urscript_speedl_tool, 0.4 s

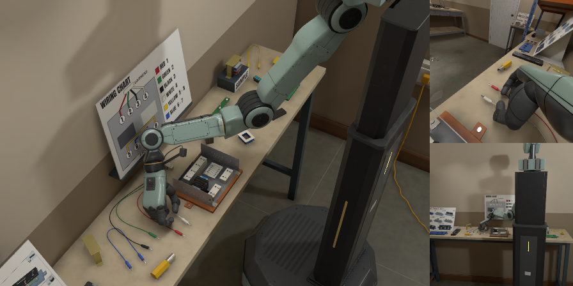R -126 1452 1043, 40 91 -13, -31 0 -95, 8, tips 22 37 129, 24 76 131, 8 52 90, -13 48 80. Base. Camera 1472, 0 73 69, 100 0 0

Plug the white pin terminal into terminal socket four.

speedl(in_tool([-0.001, -0.009, 0.014, 0.02, 0.00, -0.04]), a=5)
rq_move(238)
set_thumb([0.000, 0.000, 0.000])
set_index([0.000, 0.000, 0.000])
set_middle([0.000, 0.000, 0.000])
set_ring([0.000, 0.000, 0.000])
set_base([0.000, 0.000, 0.000])
